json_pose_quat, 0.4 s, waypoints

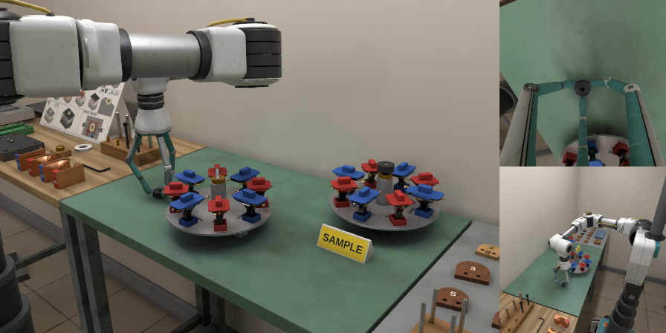R 430 69 23, 0 0 -100, 77 -64 0, 40, tips 0 -25 200, 23 13 200, -24 14 199. Base. Camera -133 -880 496, 63 69 -36, 73 -68 -3
{"arm": {"position": [0.430, 0.069, 0.023], "rotation": [0.000, -0.906, -0.423, 0.002], "gripper": 0.040, "thumb": [0.000, -0.025, 0.200], "index": [0.023, 0.013, 0.200], "middle": [-0.024, 0.014, 0.199]}, "base": [0.000, 0.000, 0.000]}

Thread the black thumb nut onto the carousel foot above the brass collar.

{"arm": {"position": [0.430, 0.068, 0.016], "gripper": 0.016, "thumb": [0.000, -0.014, 0.198], "index": [0.011, 0.006, 0.197], "middle": [-0.013, 0.008, 0.197]}}
